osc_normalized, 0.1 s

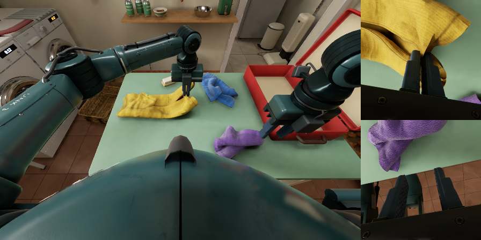R 283 -245 182, 0 1 -100, -1 -100 -1, 37. L 524 -24 102, 1 -1 -100, -2 -100 1, 5. Base. Head 0 54. Camera 102 0 495, 58 0 -81, 0 -100 0

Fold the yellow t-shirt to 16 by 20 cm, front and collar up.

[0.000, 0.000, 0.000, 0.000, 0.000, 0.000, 0.33, 0.000, 0.056, 0.051, -0.021, 0.008, 0.000, 1.00, 0.000, 0.000, 0.000, 0.000, 0.000]
